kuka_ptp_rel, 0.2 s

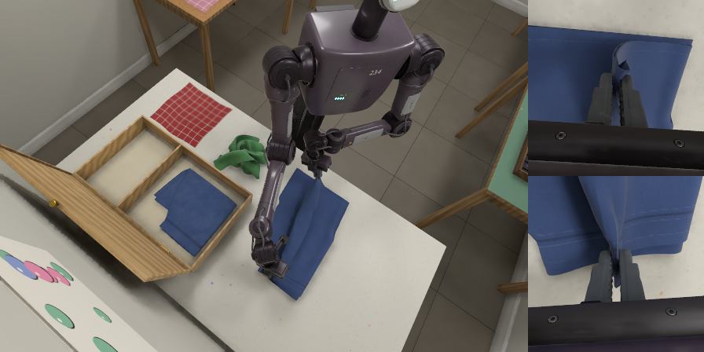R joints 20 -4 30 69 -27 -76 41, 575 -288 62, 26 24 -94, 64 69 35, 7. L joints 11 12 -80 107 -16 -108 52, 223 -35 107, 26 25 -93, 63 69 36, 7. Torso joints 860. Base. Camera 676 -458 1208, -40 16 -90, 20 98 9

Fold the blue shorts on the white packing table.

R: PTP_REL {A1 0.28, A2 -0.13, A3 0.84, A4 -0.41, A5 -0.31, A6 0.10, A7 -0.20}
R: GRIP(7.8)
L: PTP_REL {A1 0.02, A2 0.02, A3 -0.02, A4 -0.09, A5 0.00, A6 0.11, A7 0.03}
L: GRIP(6.9)
